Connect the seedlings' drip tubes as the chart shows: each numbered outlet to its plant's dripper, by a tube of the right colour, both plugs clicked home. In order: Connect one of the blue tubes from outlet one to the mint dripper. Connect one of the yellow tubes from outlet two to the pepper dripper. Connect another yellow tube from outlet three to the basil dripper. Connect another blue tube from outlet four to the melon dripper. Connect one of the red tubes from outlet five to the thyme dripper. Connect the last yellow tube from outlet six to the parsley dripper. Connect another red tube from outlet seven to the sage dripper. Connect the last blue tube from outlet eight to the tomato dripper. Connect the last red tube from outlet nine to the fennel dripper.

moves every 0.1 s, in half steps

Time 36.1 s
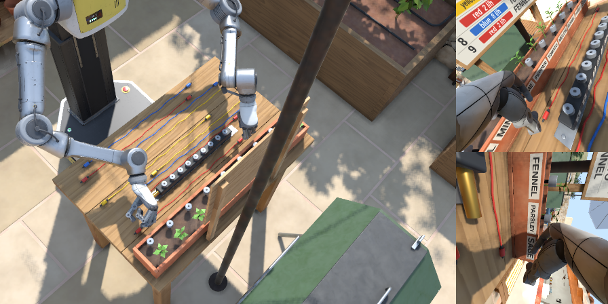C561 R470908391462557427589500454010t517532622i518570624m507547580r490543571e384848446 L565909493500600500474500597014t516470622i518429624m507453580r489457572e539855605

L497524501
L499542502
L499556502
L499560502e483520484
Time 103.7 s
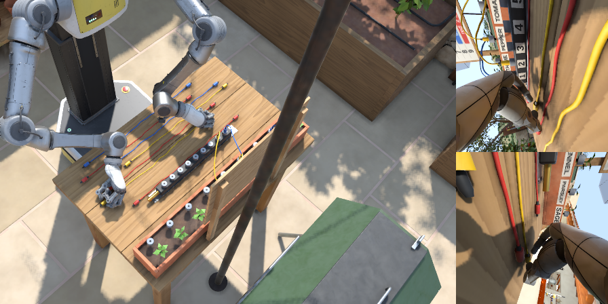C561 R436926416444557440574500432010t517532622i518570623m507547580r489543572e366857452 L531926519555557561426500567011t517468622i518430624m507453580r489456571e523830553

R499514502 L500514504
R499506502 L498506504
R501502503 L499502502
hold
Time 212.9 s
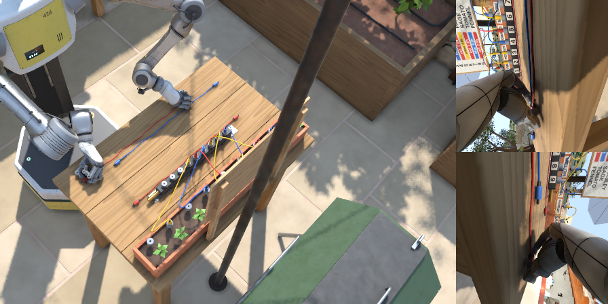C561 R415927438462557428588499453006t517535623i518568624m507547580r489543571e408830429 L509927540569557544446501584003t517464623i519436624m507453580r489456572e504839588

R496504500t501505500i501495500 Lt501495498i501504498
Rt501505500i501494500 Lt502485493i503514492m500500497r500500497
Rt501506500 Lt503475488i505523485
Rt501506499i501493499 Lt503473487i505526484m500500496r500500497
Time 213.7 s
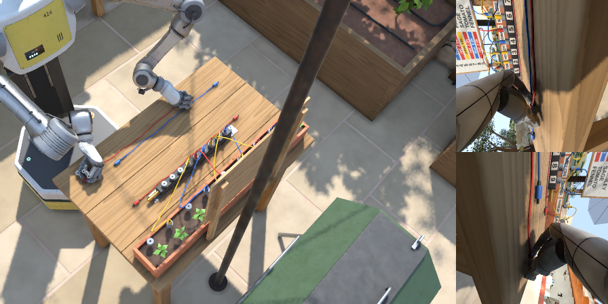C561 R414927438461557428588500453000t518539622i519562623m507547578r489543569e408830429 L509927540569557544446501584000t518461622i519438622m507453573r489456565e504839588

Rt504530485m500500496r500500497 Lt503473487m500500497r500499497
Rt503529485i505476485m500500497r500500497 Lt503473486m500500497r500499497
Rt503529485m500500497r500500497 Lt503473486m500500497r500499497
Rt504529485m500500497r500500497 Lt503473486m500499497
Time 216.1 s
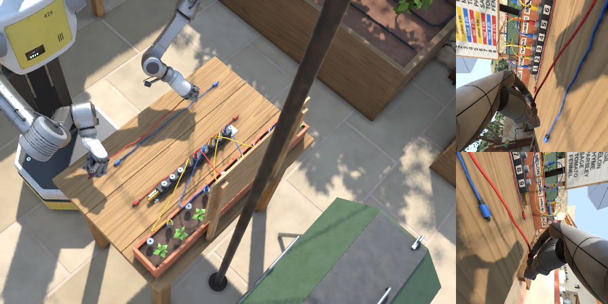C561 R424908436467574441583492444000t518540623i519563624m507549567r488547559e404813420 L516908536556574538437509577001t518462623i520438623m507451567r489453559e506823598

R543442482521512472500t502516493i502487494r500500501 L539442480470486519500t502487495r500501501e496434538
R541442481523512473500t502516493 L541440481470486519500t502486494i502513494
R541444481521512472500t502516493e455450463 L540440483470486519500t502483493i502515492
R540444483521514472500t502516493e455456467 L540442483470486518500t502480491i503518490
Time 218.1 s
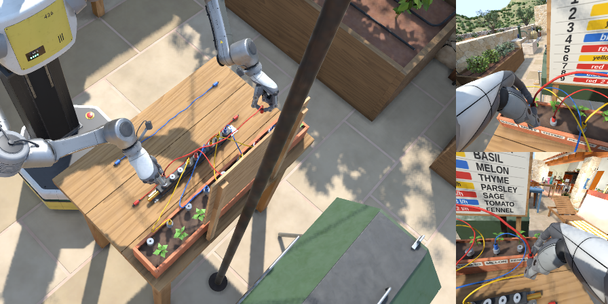C561 R492878426546588512534495406000t518541622i520563624m507549567r488547560e383807403 L576865491495588452402504519001t518461622i519438623m507451567r489453560e508798595

R538566576507504490500t504528484e556578542 L464512462489494504500t504475487i505522486
R535570579507504490500t504528484e553586548 L460516462491494505500t503479490i504519489
R535570579507504490500t504529484e543606552 L460516462491494505500t503480491i504518490
R534568572507504490500t504529484e528614554 L463512464491496505500t503483493i503515492
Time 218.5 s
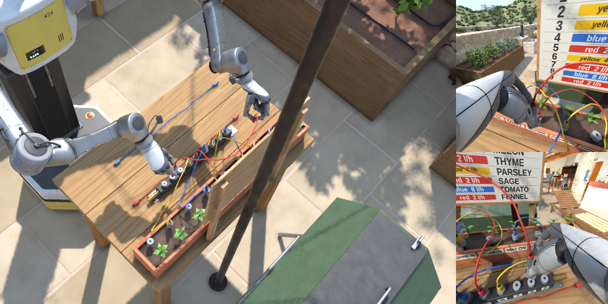C561 R501893443552584515531498405000t518541622i520563624m507549567r488547560e394825413 L569869483494584446401502514001t518461622i519438623m507451567r489453560e509804592

R525564557504502491500t504529484e519604552 L469510471493498506500t502486494i502512494
R514558541502502495500t504529483e513580545 L477504479495498502500
R505554524t504529483e502566536 L487502490t502487495i502511495
R500544509t504527485i504477487e492558527 L493500497
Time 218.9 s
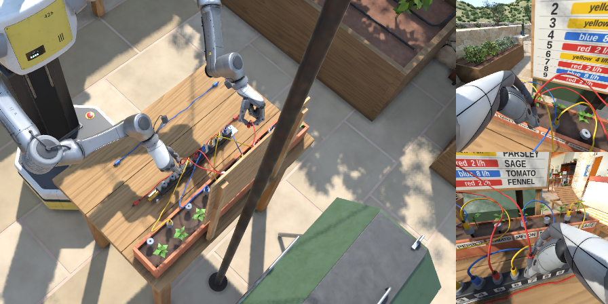C561 R504906451554583516530499405000t518541622i520563624m507549567r488547560e396843422 L565870479493582443401501513001t518462622i519438623m507451567r489453560e509807591

R497532503t504527485 L496498500499500502500
R496522500t504527485
Rt503522489i503482491r500500499
R497502501501500498500t503516492i502488495m500500499r500501499
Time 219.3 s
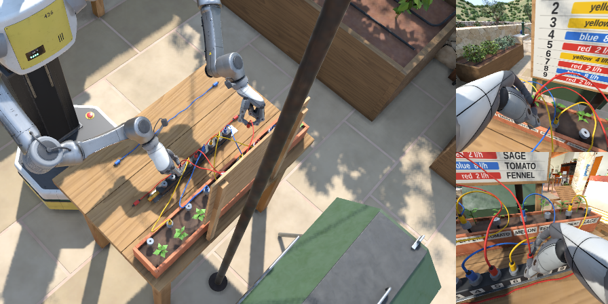C561 R504910451555582516530499405000t518541622i525563624m507549567r488547560e395848424 L565870479492582443401500513001t518462623i519438623m507451567r489453560e509807591

R497498501t502513494i500486493r500500499
Rt501513495m500499500
Rt501514495m500500501r500500501
Rt501514494m500500501
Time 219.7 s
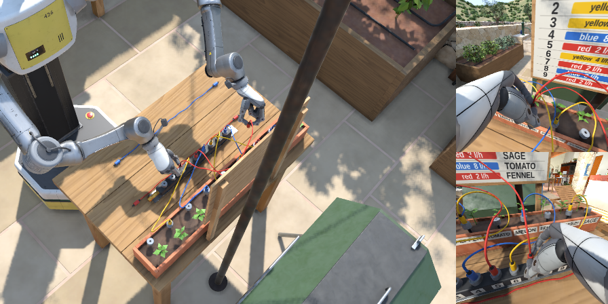C561 R504910451555582516530499405000t518540623i520563624m507549567r488547560e394848424 L565870479492582443401500513001t518462623i519438623m507451567r489453560e509807591

Rt502514494
Rt502514494
Rt502514494
Rt502514494
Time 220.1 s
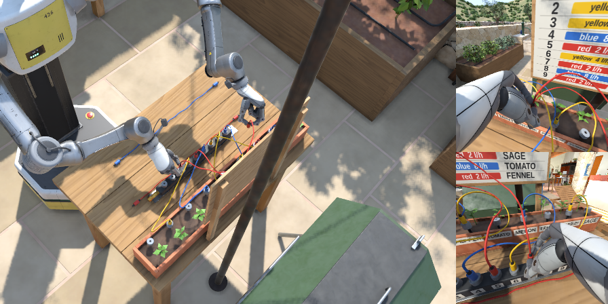C561 R504910451555582516530499405000t518540623i520563624m507549567r488547560e394848424 L565870479492582443401500513001t518462623i519438623m507451567r489453560e509807591

Rt502514494
Rt502514494
R498500499498500499500t502514494
R498504499497500501500t502514494
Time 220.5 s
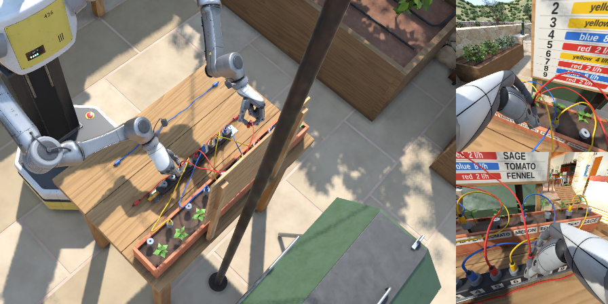C561 R505910450555582516530498405000t518540623i520563624m507549567r488547560e395848424 L565870479492582443401500513001t518462623i519438623m507451567r489453560e509807591

R498508499t502514494
R497508501t502514494
R496506500t502514494
R496506498t502516494i502485493
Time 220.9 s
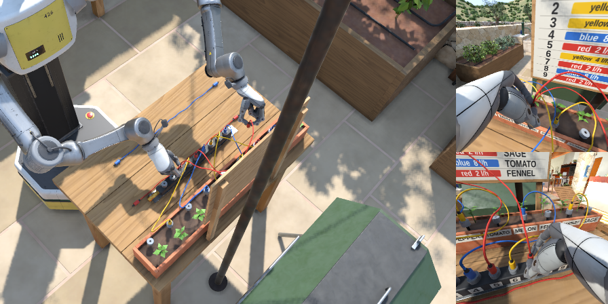C561 R504912451554582515530498405000t518540623i520563624m507549567r488547560e395849425 L565870479492582443401500513001t518462623i519438623m507451567r489453560e509807591

R498506499t502519492i502483491r501499500
Rt502521490i503480489
Rt503524488i504478487
Rt503527486i505476485
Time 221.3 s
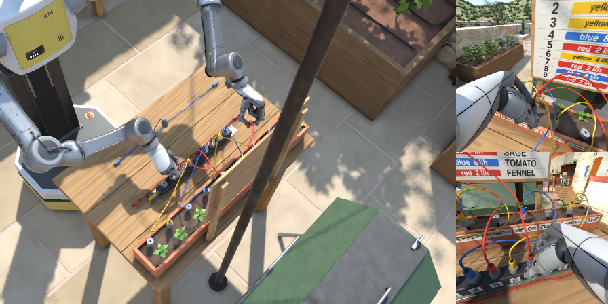C561 R504912451555582515530498405000t518540622i519563623m507549567r489547560e395850425 L565870479492582443401500513001t518462623i519438623m507451567r489453560e509807591

Rt504529485i506474483
Rt504529485i505474483
Rt504529485
Rt504529485
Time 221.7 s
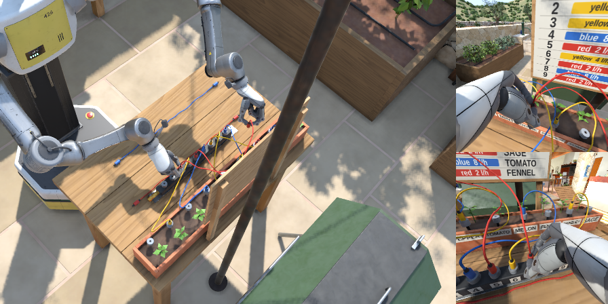C561 R505912451555582515530498405000t518540622i519563623m507549567r489546560e395850425 L565870479492582443401500513001t518462623i519438623m507451567r489453560e509807591

Rt504529485
Rt504529485
Rt504529485
R498506499t504529485
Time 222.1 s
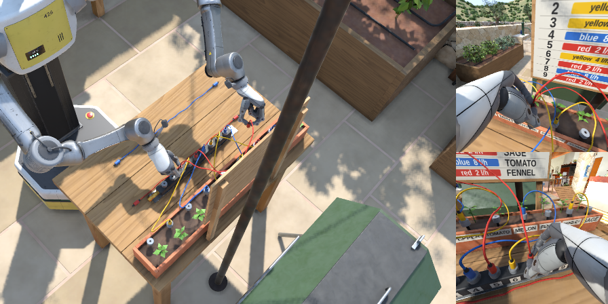C561 R505912451555582515530498405000t518540622i519563623m507549567r489546560e395850425 L565870479492582443401500513001t518462623i519438623m507451567r489453560e509807591

R498510499503500499500t504529485
R498512499t504529485
R498514499t504529485
R500516500t504529485
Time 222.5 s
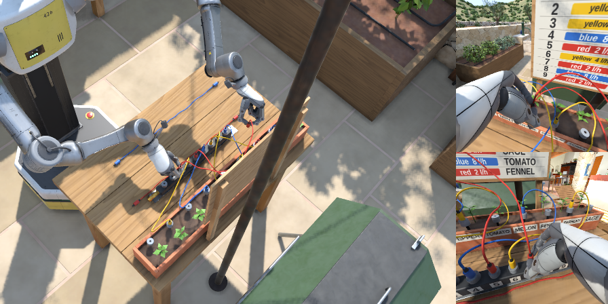C561 R505913451555582516530499405000t518539622i519562623m507549567r489546560e394851425 L565870479492582443401500513001t518462623i519438623m507451567r489453560e509807591

R500518500t504529485
R500518500t504529485
R500516500t504529485
Rt503529486
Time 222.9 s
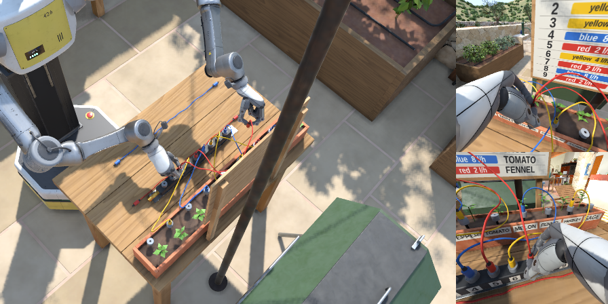C561 R505914450555582516530499405000t518539622i519563623m507549567r489546560e394851426 L565870479492582443401500513001t518462623i519438623m507451567r489453560e509807591

Rt503529486
Rt503529486
Rt503529486 L499498497
Rt503529486
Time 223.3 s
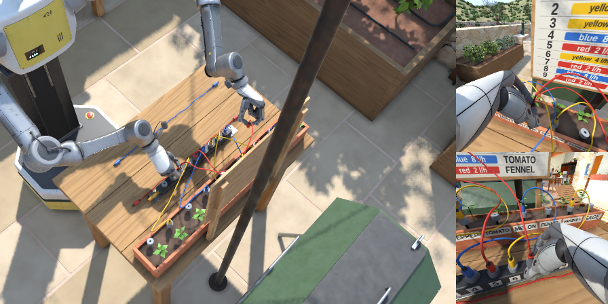C561 R505914450555582516530499405000t518539622i519562623m507549567r489546560e394851426 L565870479492582443401500513001t518462623i519438623m507451567r489453560e509807590

Rt503529486
R497510501t503529486
R497502501t503529486
R497496501t503529486e506492501
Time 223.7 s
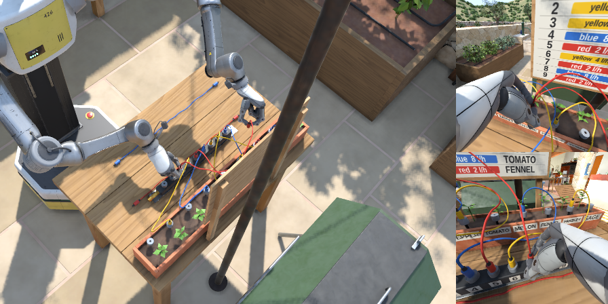C561 R505914450555582516530499405000t518539622i519562623m507549567r489546560e394851426 L565870479492582443401500513001t518462623i519438623m507451567r489453560e509807590

R497492501t503529485
Rt504530485
R497500501t504530485
R497504501t504530485
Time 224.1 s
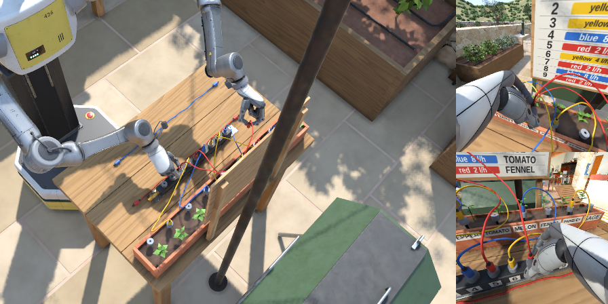C561 R504914450555582516530499405000t518540623i519562623m507549567r489546560e394850425 L565870479492582443401500513001t518462623i519438623m507451567r489453560e509807591

Rt504530485
Rt504529485
Rt504529484
Rt504529485
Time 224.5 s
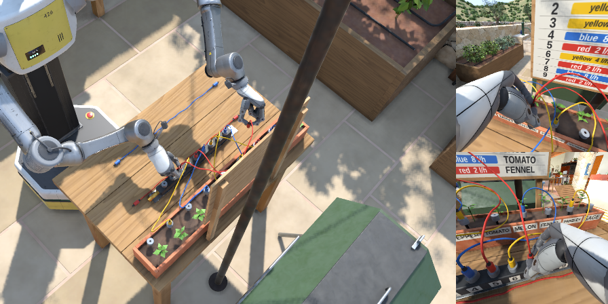C561 R504914450555582516530499405000t518540623i519562623m507549567r489546560e394851425 L565870479492582443401500513001t518462623i519438623m507451567r489453560e509807591

Rt504529485
Rt502519492i503483491
Rt500503499i500497499
Rt500499500i499500500
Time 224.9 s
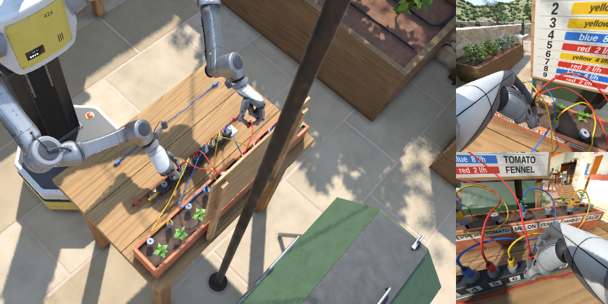C561 R505914450555582516530499405001t518539623i519563623m507549567r489546560e394851426 L565870479492582443401500513001t518462623i519438623m507451567r489453560e509807591

Ri499501500
R497504501t500499500
Ri500501500
Rt500496500i500504500
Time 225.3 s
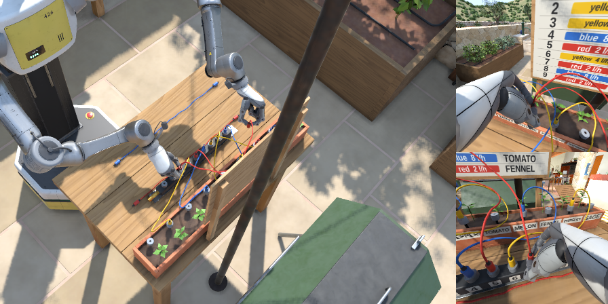C561 R505915450555582516530499405003t517537623i519565623m507549567r489546560e394851426 L565870479492582443401500513001t518462623i519438623m507451567r489453560e509807591

Rt499491500i499508500m500499505r500498504
Ri499508500m500498508r500497507
Rt499496499i499504500m500499509r500498508
Rm500500506r500499506
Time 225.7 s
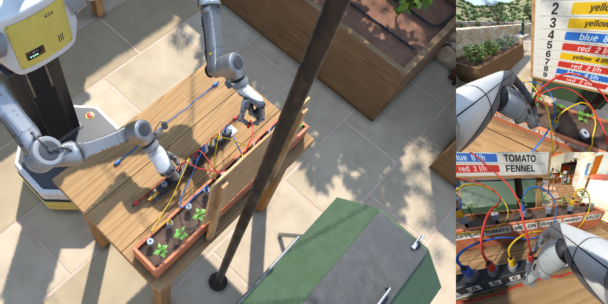C561 R505915451555582516530499405014t516529622i518573623m507547576r489544568e394851426 L565870479492582443401500513001t518462623i519438623m507451567r489453560e509807591

Ri500499500m500500505r500500504
hold
hold
Rr500500501
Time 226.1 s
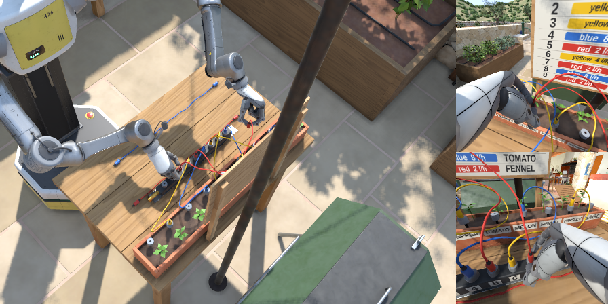C561 R505915451555582516530499405013t516530622i518572623m507547580r489544571e394851426 L565870479492582443401500513001t518462623i519438623m507451567r489453560e509807591

hold
hold
R497496501
hold
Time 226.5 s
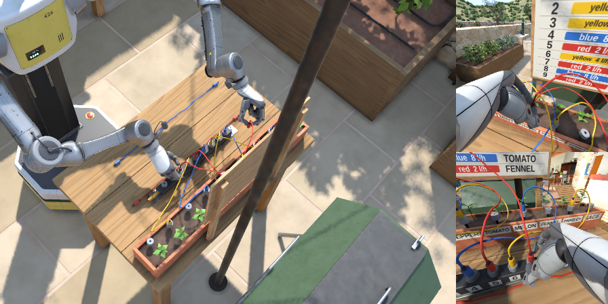C561 R505915451555582516530499405013t516530622i518572623m507547580r489544571e394851426 L565870479492582443401500513001t518462623i519438623m507451567r489453560e509807591

hold
R496496498
hold
hold
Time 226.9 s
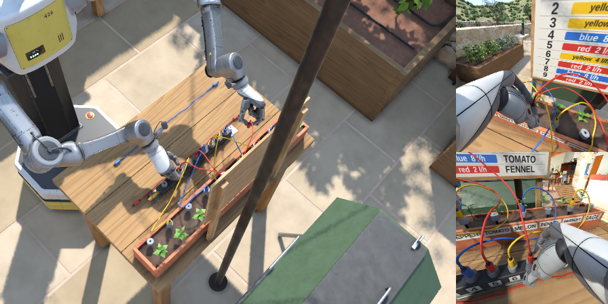C561 R505914450555582516530499405013t516530622i518572623m507547580r489544571e394851426 L565870479492582443401500513001t518462623i519438623m507451567r489453560e509807591

R496494500
R489486500
R480474496
R471458492e486478472
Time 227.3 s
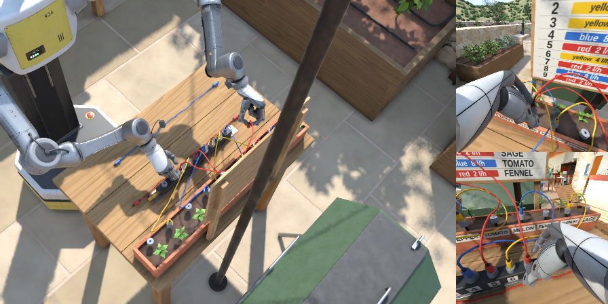C561 R502911450555582516530499405013t516530622i518572623m507547580r489544571e393850423 L565870479492582443401500513001t518462623i519438623m507451567r489453560e509807591

R457438488e479464458
R446422483e469458451
R441414480e462454448 L495496498
R435422473e456456450 L487496490
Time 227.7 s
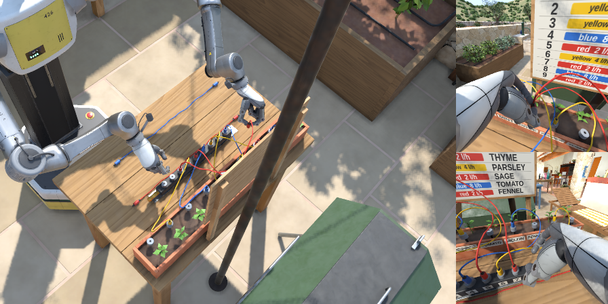C561 R490894446555582516530499405013t516530622i518572623m507547580r489544571e386841413 L565870478492582443401500513001t518462623i519438623m507451567r489453560e509807591

R430436460499498502500e441456445 L474496475
R426456445500496500500e427464448 L462494461501498498500
R421474432502494501500e408466446 L449492447501496498500
R418484424502494501500e401468452 L441490437
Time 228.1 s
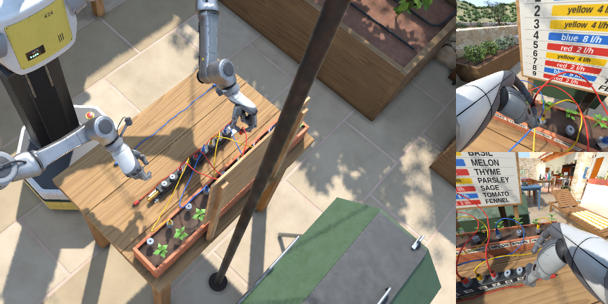C561 R474886433554582518533499405013t516530622i518572623m507547580r489544571e369833401 L557869469494582443401500511001t518462623i519438623m507451567r489453560e510809586

R418486422500494500500e396468458 L439492436500498500500
R418488422500494500500e395466466 L441492437498496499500
R418488424502494501500e393466475 L441490437
R418488422e393462481 L439490436500498500500
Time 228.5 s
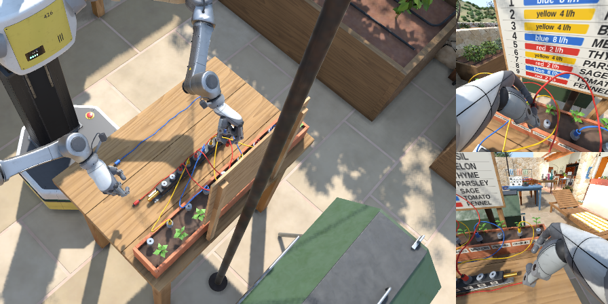C561 R457883416553582520536499407013t516530622i518572623m507547580r489544571e346826393 L544868454495582443400500509001t518462623i519438623m507451567r489453560e511811575

R418488422500494500500e396460489 L439492436500496500500
R418488422500494500500e397460496 L440492434
R418488424502494501500e403458503 L441492437500498500500
R419488425502494501500e409454508 L441490437500496500500
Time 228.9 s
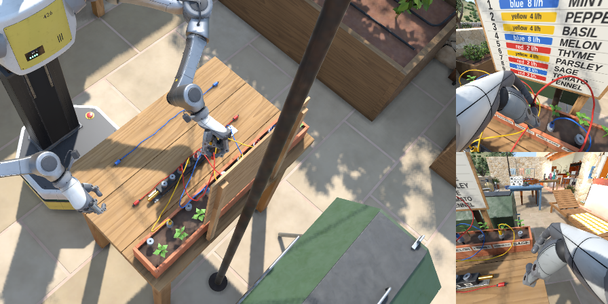C561 R440881399552582523540500409013t516530622i518572623m507547580r489544571e322816392 L531866440496582443400500507001t518462623i519438623m507451567r489453560e510813561

R419488425500494500500e416456513 L442492437
R419488425500496500500e425458515 L442492437500496500500
R419488425500496500500e430462519 L442490439
R424490429500494500500e439464519 L442494437498496499500
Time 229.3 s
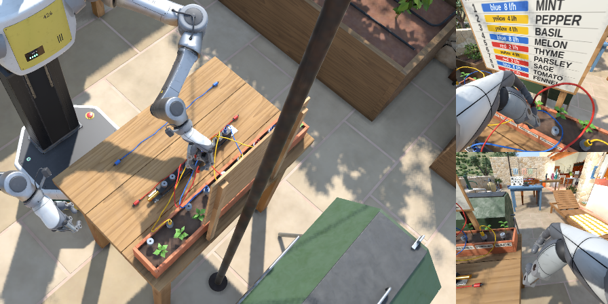C561 R422879382551582525544500410013t516530622i518572623m507547580r489544571e304807395 L519865425498582443400500504001t518462623i519438623m507451567r489453560e507815546

R435490439e458470516 L442498433
R452490455500498500500 L442504428500496500500
R473494477500498500500 L440514423500496500500t502486494i503512493
R489496491 L440520419498496499500t502483493i503515492r500501500e444520403
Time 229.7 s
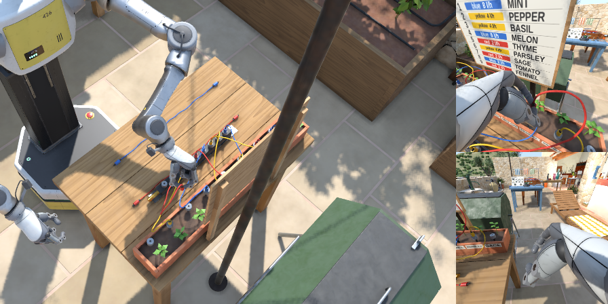C561 R413878373551582526546500411013t516530622i518572623m507547580r489544571e296801398 L506867408499582443400500501001t518462622i520438623m507451567r489453560e499818528

L440524414498496499500t502480491i503518490
L440524414498496499500t503478490i503520488
L439524416498496499500t503475488i504522486e416522404
L441524417499496497500t504473486i505524484e405518408
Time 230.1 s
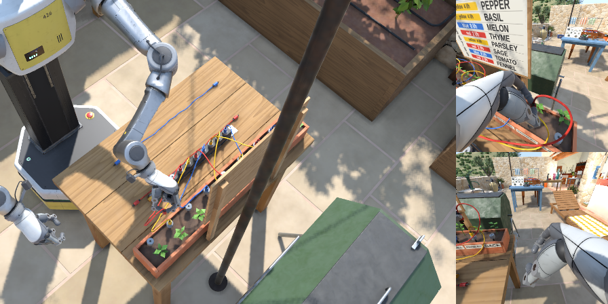C561 R413878373551582526546500411013t516530622i518572623m507547580r489544571e296801399 L493873388501582443400500499001t518461622i519438623m507451567r489454560e484822507

L443524420499496497500t504472486e396520414
L450526430498496499500t504472486i505524484e392524424
R500498504 L463532451t504472486e407526443
L477538472498498499500t504472486
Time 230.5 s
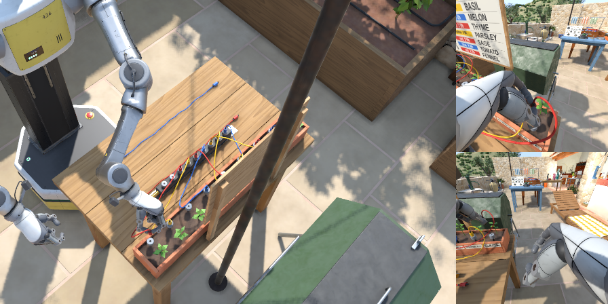C561 R413878373551582526546500411013t516530622i518572623m507547580r489544571e296801399 L483880374502582443400500497001t518461622i519438623m507451567r489454560e463826492

L492544492t504473486
L501546503t504473486e462524487
L502546505t504474487i505524485e468516488
L500536504t504474487i505523485e470512489
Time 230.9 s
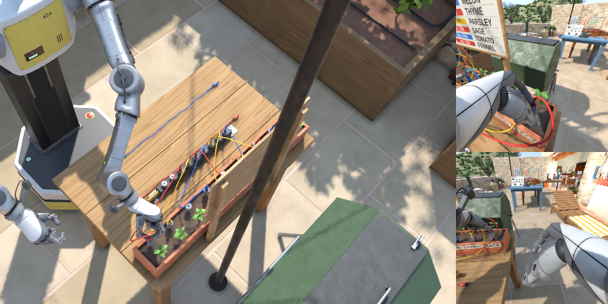C561 R413878373551582526546500411013t516530622i518572623m507547580r489544571e296801399 L483891373503582442400500496001t518461622i519438623m507451567r489454560e456831489

L499526506t504473486i505524484e474512490
L499514506t504472486e477508492
Lt503476488i504521487r500499500
Lt502481492i503517491m500500499r500499499
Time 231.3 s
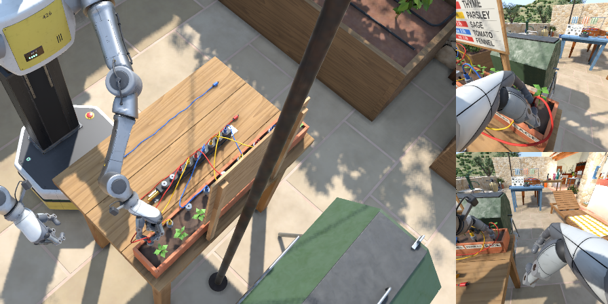C561 R413878373551582526546500411013t516530622i518572623m507547580r489544571e296801399 L483894373503582442400501496001t518461622i520438623m507451567r489453560e454832488

L501496507t501486494i502512494
Lt501487495
Lt501487495m500500501
Lt501486495r500500501
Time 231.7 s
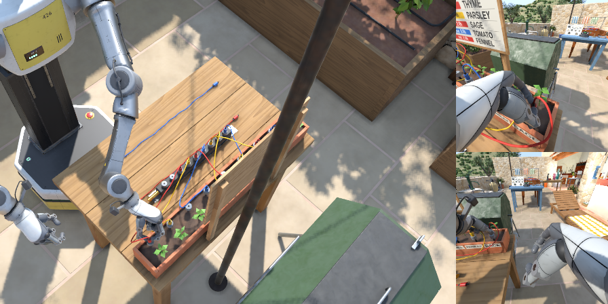C561 R413878373551582526546500411013t516530622i518572623m507547580r489544571e296801399 L483894373503582442400501496001t518462622i520438623m507451567r489453559e454832488

R500498504 L499496508t501486495
L500496511t501486494
R502498505 Lt501486494
Lt501486494
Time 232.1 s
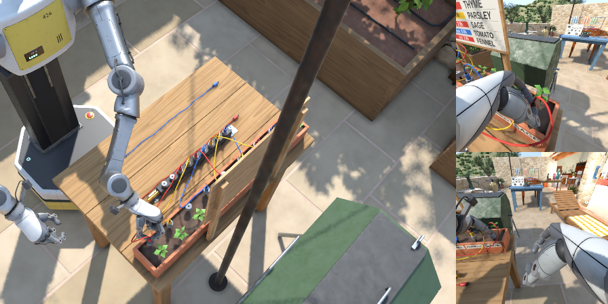C561 R414878374551582526546500411013t516530622i518572623m507547580r489544571e296801399 L483894373503582442400501496001t518462622i520438623m507451567r489453560e455831489

Lt501486495
Lt501486495
L500498509t501486495
Lt501486494
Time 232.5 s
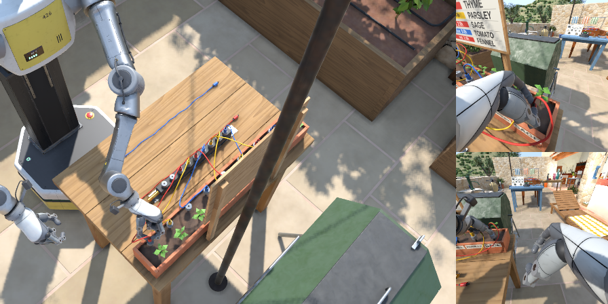C561 R413878373551582526546500411013t516530622i518572623m507547580r489544571e296802398 L483894374503582442400501496001t518462623i520438623m507451567r489453560e456831489

L502502510497500501500t501486494
L501504507t501486494
L499506506t501486495
L498506505t501486495
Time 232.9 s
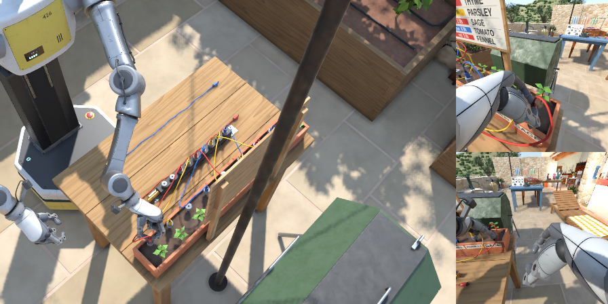C561 R414878374551582526546500411013t516530622i518572623m507547580r489544571e296801398 L483895374502581441400500496001t518462623i520438623m507451567r489453560e456832490

L499506506t501486494i501513494
Lt502483493i502515492r500501500
Lt502480491i503518490m500501500
Lt502477490i504520489
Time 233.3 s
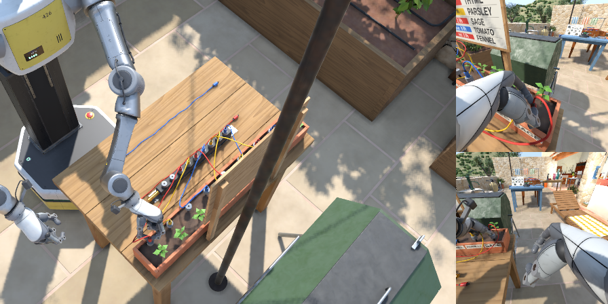C561 R413878374551582526546500411013t516530622i518572623m507547580r489544571e296802398 L483896374503581441400500496000t518462622i521439623m507451567r489454560e456833490

Lt503474488i504523486
Lt503471486i503525484
Lt503471486
Lt504471486
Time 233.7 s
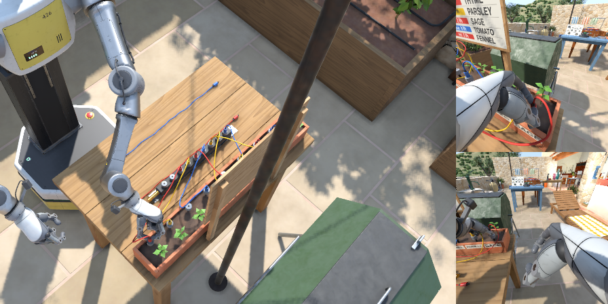C561 R413878374551582526546500411013t516530622i518572623m507547580r489544571e296802398 L483896374503581441400500496000t518462622i520439623m507452567r489454560e456833490

Lt504471486
Lt504471485
L500502504502500501500t504471485
L500506504505500502500t504471485
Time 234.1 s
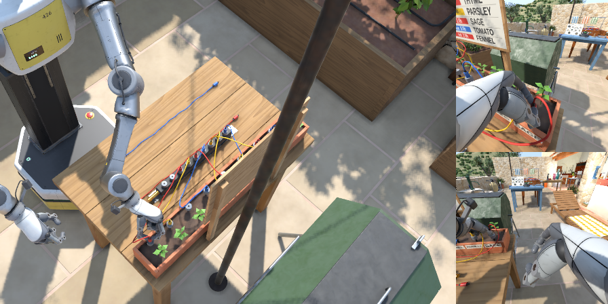C561 R413878374551582526546500411013t516530622i518572623m507547580r489544571e296802398 L483896374502582442400500496000t518461622i520439623m507452567r489454560e455833489

L500510504505500502500t504471485
L500512504504500502500t504471486
L500514504t504471486e470508489
L500516504t504471486e472506490
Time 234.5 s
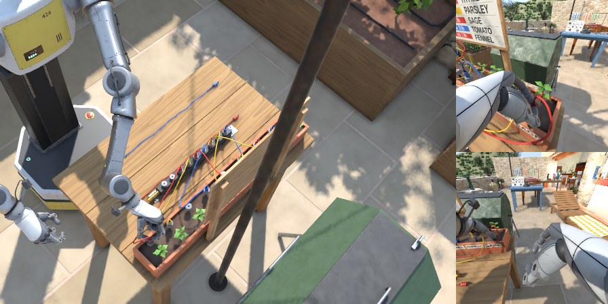C561 R413878374551582526546500411013t516530622i518572623m507547580r489544571e297802398 L484897374502583444400499496000t518462622i520439623m507452567r489454560e452833488

L500516504t504471486i505525484e475510491
L500516504t504471486
Lt503471486
L499512506t503471486
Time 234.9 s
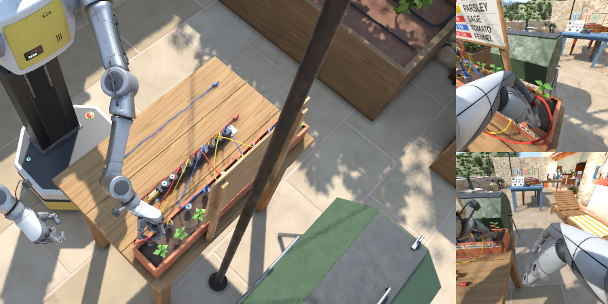C561 R413878374551582526546500411013t516530622i518572623m507547580r489544571e297802398 L484898374501583444400499496000t518462622i519439622m507452567r489454560e450833487

Lt503471486
Lt503471486
Lt503471486
Lt503471486
